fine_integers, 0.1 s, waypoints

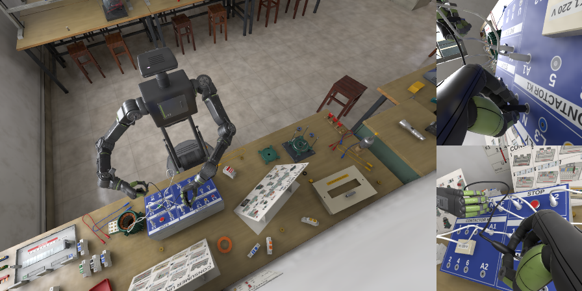R 432 -305 974, -1 86 -50, 100 4 4, 0, tips 18 36 106, 19 56 107, 6 45 63, -10 43 56, -22 42 51. L 606 -132 951, 72 -41 -55, 56 82 12, 0, tips 15 -39 124, 21 -58 127, 4 -50 124, -13 -47 122, -28 -49 110. Base. Camera 942 -68 2018, -48 18 -86, 43 90 -4
43177,-30504,97426,-15356,-16413,-9298,0,1838,3583,10623,1873,5614,10710,647,4466,6321,-999,4293,5582,-2194,4212,5054,60625,-13161,95141,7015,20494,-2140,17,1458,-3857,12355,2068,-5788,12694,431,-4959,12438,-1285,-4705,12191,-2774,-4892,10964,0,0,0

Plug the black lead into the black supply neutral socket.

43180,-30434,97344,-15361,-16401,-9279,0,1832,4584,10123,2083,4661,10186,646,4418,6361,-1010,4315,5574,-2140,4169,5081,61423,-12874,93741,6989,20620,-2089,0,1702,-5833,11556,2004,-4105,12035,470,-4610,12255,-1285,-4698,12191,-2768,-4887,10964,17,50,2
